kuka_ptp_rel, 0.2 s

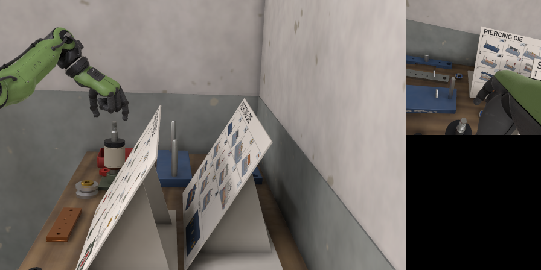R joints -1 34 119 -94 88, 461 -377 204, 30 9 -95, 28 -96 0, 46, tips 15 5 125, 15 88 126, 7 43 74, -10 40 66. Torso joints 886. Base. Camera -557 -1371 518, 80 55 -25, 57 -82 3

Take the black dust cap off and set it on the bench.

PTP_REL {A1 0.46, A2 -0.42, A3 -1.27, A4 2.06, A5 -0.34}
GRIP(45.9)
